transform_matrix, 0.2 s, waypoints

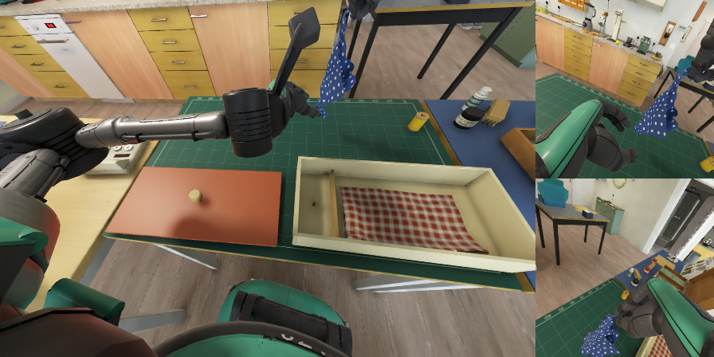R 618 -10 321, 30 6 -95, 52 -85 11, 0, tips 16 40 125, 25 49 125, 6 43 123, -10 43 56, -22 42 51. L 531 49 187, 56 -59 -58, -73 -68 -1, 33, tips 15 -23 125, 24 -71 125, 6 -71 125, -10 -40 66, -21 -39 59. Base. Camera 187 24 420, 52 21 -83, 27 -96 -7
right matrix: 0.799 0.521 0.299 0.618 0.529 -0.847 0.063 -0.010 0.286 0.107 -0.952 0.321; gripper: 0.000; thumb: 0.016 0.040 0.125; index: 0.025 0.049 0.125; middle: 0.006 0.043 0.123; ring: -0.010 0.043 0.056; little: -0.022 0.042 0.051
left matrix: 0.388 -0.731 0.562 0.531 -0.429 -0.682 -0.592 0.049 0.816 -0.011 -0.578 0.187; gripper: 0.033; thumb: 0.015 -0.023 0.125; index: 0.024 -0.071 0.125; middle: 0.006 -0.071 0.125; ring: -0.010 -0.040 0.066; little: -0.021 -0.039 0.059
base: 0.000 0.000 0.000

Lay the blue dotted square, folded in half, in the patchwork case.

right matrix: 0.875 0.378 0.304 0.619 0.392 -0.920 0.014 -0.006 0.285 0.107 -0.953 0.318; thumb: 0.017 0.064 0.114; index: 0.020 0.037 0.120; middle: 0.005 0.037 0.119; little: -0.021 0.042 0.051
left matrix: 0.420 -0.636 0.647 0.529 -0.351 -0.772 -0.531 0.034 0.837 -0.004 -0.547 0.192; thumb: 0.015 -0.022 0.125; middle: 0.006 -0.072 0.125; ring: -0.010 -0.040 0.065
